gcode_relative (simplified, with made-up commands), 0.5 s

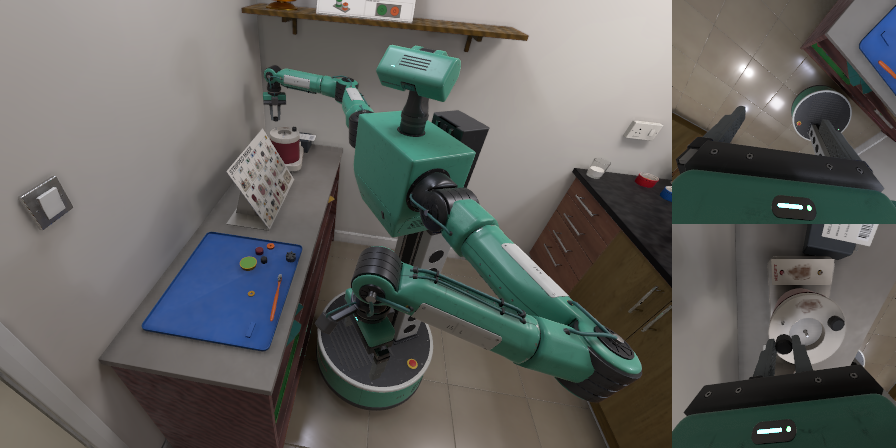R 255 -884 261, 0 0 -100, -98 18 0, 23. L 389 447 314, 0 0 -100, 0 -100 0, 110. Base. Camera 598 732 900, -32 -71 -63, -93 36 7

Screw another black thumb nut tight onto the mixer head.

T1 G91 G1 X-4.1 Y-11.8 Z-29.2 A0.0 B0.0 C0.0 S0.0
T2 G91 G1 X0.1 Y-0.4 Z0.1
